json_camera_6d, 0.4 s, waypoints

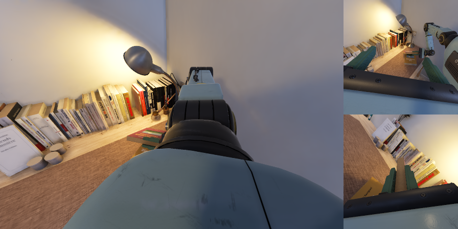R -112 119 495, -96 -15 22, 14 -99 -8, 20. L -425 68 -60, 33 -39 86, 92 36 -19, 110. Camera 563, 0 -79 -62
{"right": {"position": [-0.112, 0.119, 0.495], "rotation": [-0.227, 0.045, -0.973, 0.136, -0.988, -0.078], "gripper": 0.020}, "left": {"position": [-0.425, 0.068, -0.060], "rotation": [0.234, -0.849, -0.473, 0.916, 0.356, -0.187], "gripper": 0.110}}

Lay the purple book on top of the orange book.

{"right": {"position": [-0.119, 0.186, 0.508], "rotation": [-0.248, 0.334, -0.909, 0.079, -0.928, -0.363], "gripper": 0.000}, "left": {"position": [-0.425, 0.067, -0.060], "rotation": [0.234, -0.849, -0.473, 0.916, 0.356, -0.187], "gripper": 0.110}}
